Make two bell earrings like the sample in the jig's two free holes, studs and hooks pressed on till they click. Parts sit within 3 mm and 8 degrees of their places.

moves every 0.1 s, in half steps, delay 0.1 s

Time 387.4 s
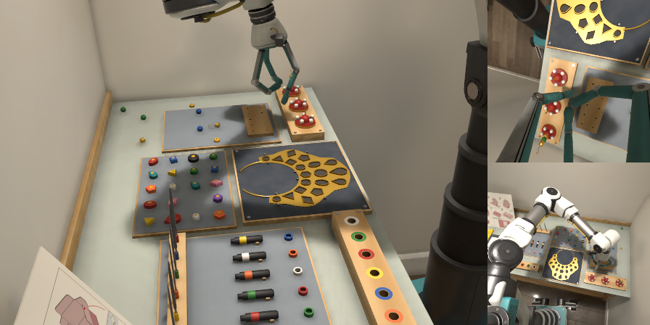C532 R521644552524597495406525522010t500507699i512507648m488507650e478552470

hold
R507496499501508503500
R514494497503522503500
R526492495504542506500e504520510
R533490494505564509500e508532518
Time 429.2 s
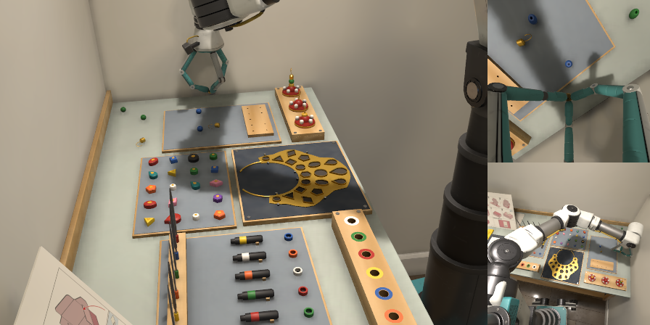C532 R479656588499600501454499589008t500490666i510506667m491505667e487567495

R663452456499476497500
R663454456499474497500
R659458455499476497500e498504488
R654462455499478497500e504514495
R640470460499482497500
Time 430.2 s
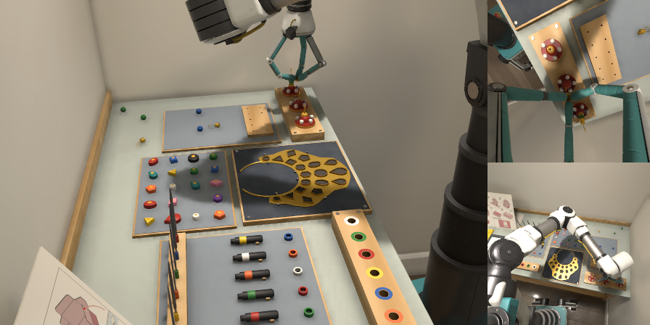C532 R532646573499600500433499574008t500490666i510506667m491505667e488571493

hold
hold
hold
R503498499t500510495i485492490
hold
R502498501
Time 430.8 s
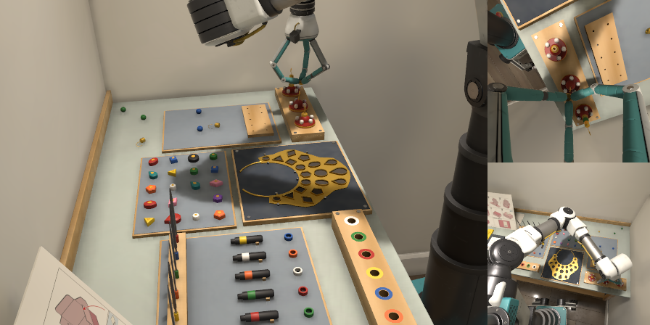C532 R532647573500600500433500574008t500490667i509506667m491505667e488571493

hold
hold
hold
R503500499
R503502499
R501506498
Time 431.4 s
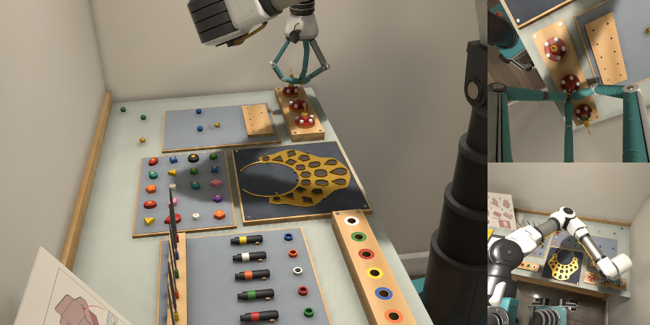C532 R532647573500600500433500574008t500490667i509506667m491505667e488571493

R499508497
R499510497
R499512497
R499512497
R501512498
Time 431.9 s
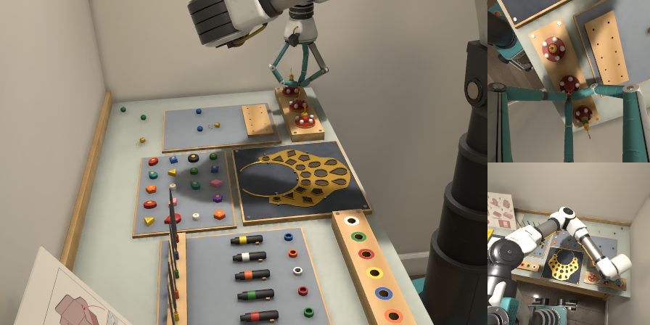C532 R531650573500600500433500574008t500490667i509506667m491505667e488572492

R501510498
R503508499
R503508499
R503506499
R503508499
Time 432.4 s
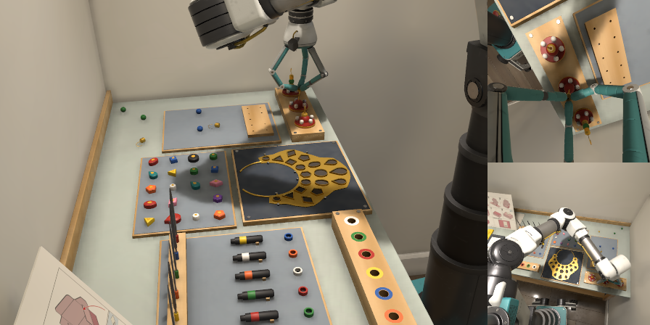C532 R531652573500600500433500574008t500490667i509506667m491505667e488573492

R501508498
R501510498
R499510497
R499510497
R499512497
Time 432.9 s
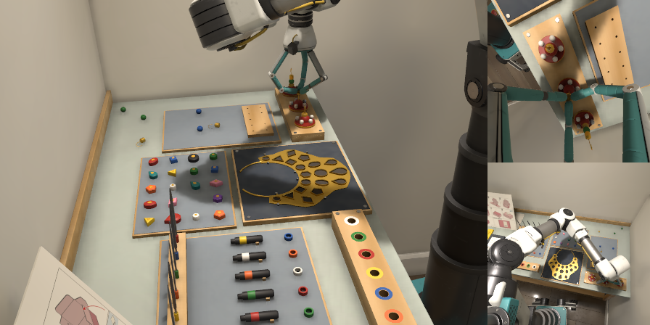C532 R531655573500600500433500574008t500490667i509506667m491505667e489573492

R499512497
R499512497
R501510498502500501500
R501512498
R501510498
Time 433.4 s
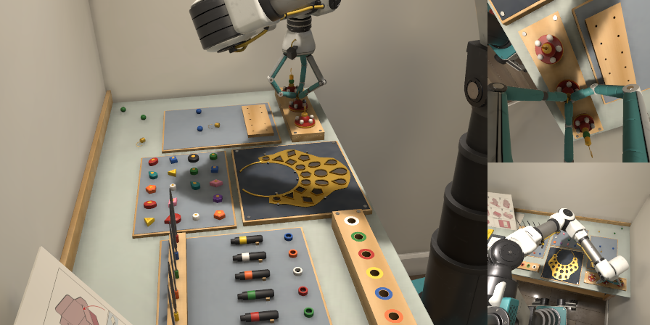C532 R530658573500600501433499574008t500490667i509506667m491505667e489574491

R501508498
hold
hold
Rt500507496i489494492m510493493
Rt500502499i496498498m504497498
Rt500499500i500500501m500500501
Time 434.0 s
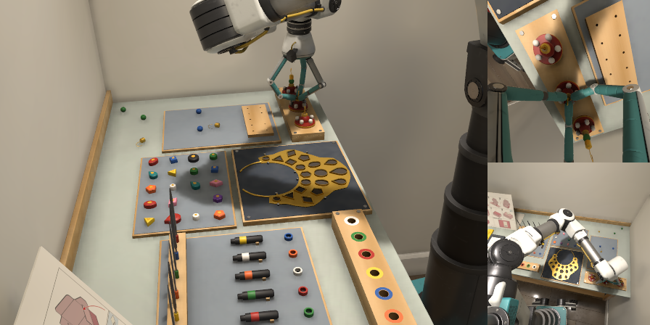C532 R530658573500600501433499574008t500490666i509506667m491505667e489574491

Rt500499500i501501500m499501500
Rt500498500i502501500m498501500
Rt500497500i503502500m497502500
Rt500493500i505503500m495503500
Rt500493501i505503500m495503500
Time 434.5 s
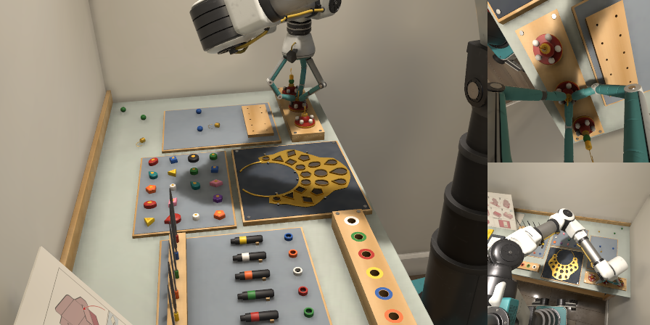C532 R530659573500600501433499574017t500485666i513508667m487507667e489574491

Rt500496501m496502500
hold
hold
hold
R501476498e498498495
R501454498
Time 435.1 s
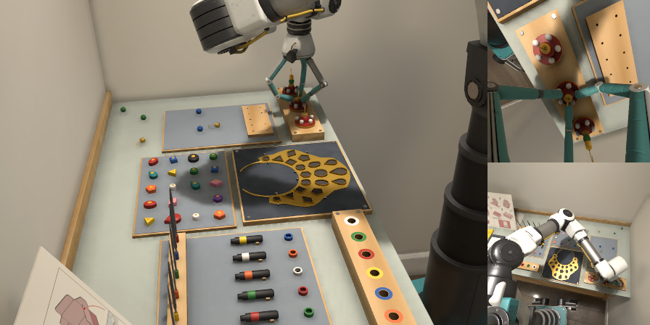C532 R530658573500600501433499574025t500481667i516510668m484509667e489574491

R503430499
R503420499
R503426499
R501438498
R503460499
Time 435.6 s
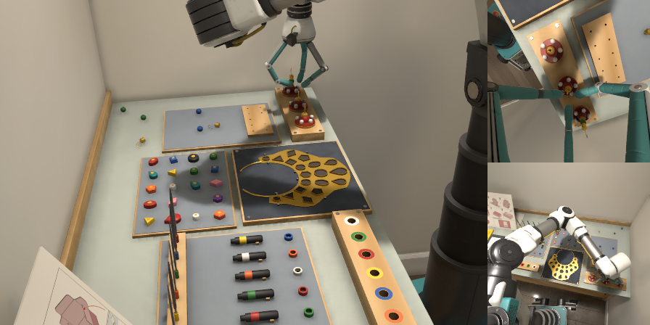C532 R530645573499600501433499574025t500481667i516510668m484509667e487570491

hold
R503492499
hold
hold
Rt500497504i503501504m498501504
Rt500480519i516509519m484509519
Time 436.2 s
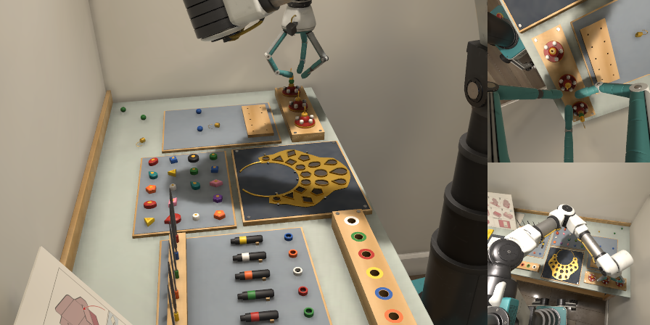C532 R530642573500600501433499574031t500478671i519511671m481511671e486569492

Rt500453530i540523530m460523530
Rt500438524i549528525m451528525
Rt500452510i540523511m460523511
Rt500475501i526515501m474515501
Rt500491499
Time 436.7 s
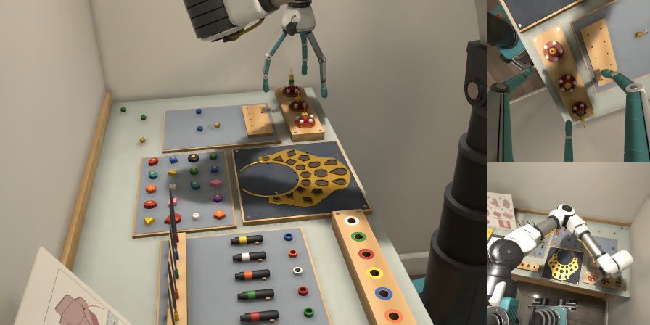C532 R530642573500600501433499574171t500406700i579546701m421545700e486569492

Rm495503499
hold
R502488494500498500500t500506500i495497500m505497500
R500470489500496500500t500512500i490494500m510495500
R481450484500492500500t500512500i491495500m510494500
R450440480502488501500t500511499i491495499m509495499
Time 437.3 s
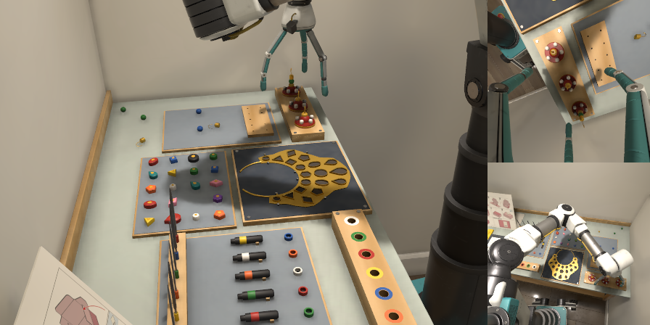C532 R529639572500600501431499573158t500415700i574543700m426543700e486567491

R411446485502484501500t500511500i491495500m509494500e474458448
R379466494502482501500t500512500i491495499m510494500
R359484501500482500500t500513500i490494500m511494500
R351494506501482498500t500512500i490494500m510494500
R345496508502482501500t500512500i490494500m510494500
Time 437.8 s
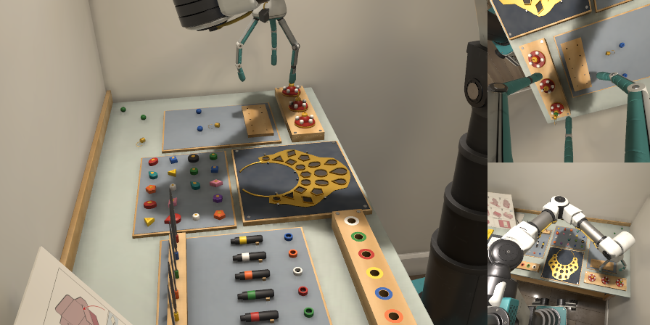C532 R506632571500600502423499564119t500436699i559534700m443533699e481559481

R345498508504480502500t500512500i490494500m511494500
R345498508504480502500t500512500i490494500m510494500
R347498509502480501500t500512500i490494500m510494500e499494493
R345496508502482501500t500512500i490494500m510494500e501500507
R346498506502482501500t500512500i490494500m511494500e504504517
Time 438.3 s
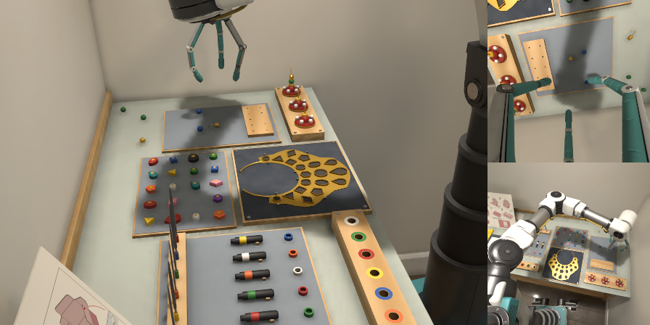C532 R474633573500600503415498553080t500456699i542524700m459523700e480556479

R346498506504482502500t500512500i490494500m511494500e505504526
R348498507504480502500t500512500i489494500m511494500e508508544
R348500507504480502500t500512500i489494500m511494500
R348504507502480501500t500512500i489494500m511494500
R366526506501482503500t500505500i489494500m510494500
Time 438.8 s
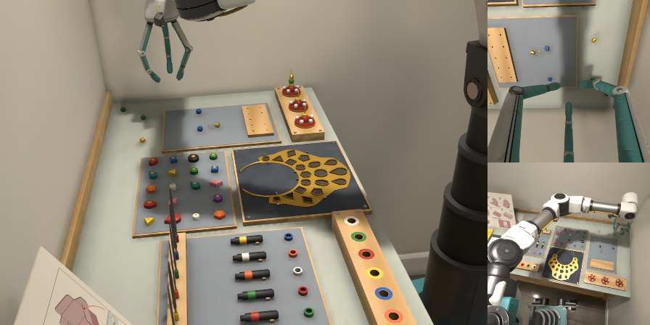C532 R438633575501600505408499540036t500478700i523513700m479512700e482556488

R399560504501486503500t500504500i495497500m504497500
R436588502i495497500m503498500
R468598498t500507498i492495497m508495497
R490588498500498504500t500501500i498499500m501500500
R501570498t500498501e527534539
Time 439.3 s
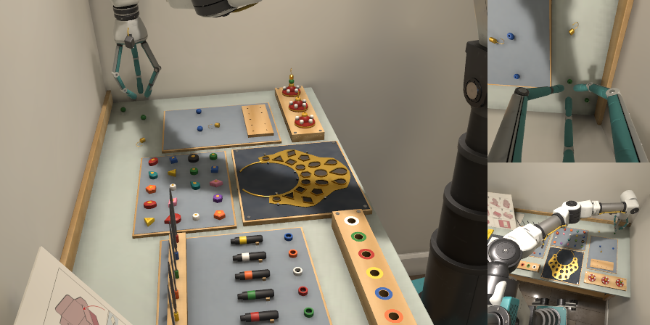C532 R427649575500600505407498535019t500484698i514508698m487507698e488561502

R503546497t500497501e522528531
R505524498
R505508498
hold
hold
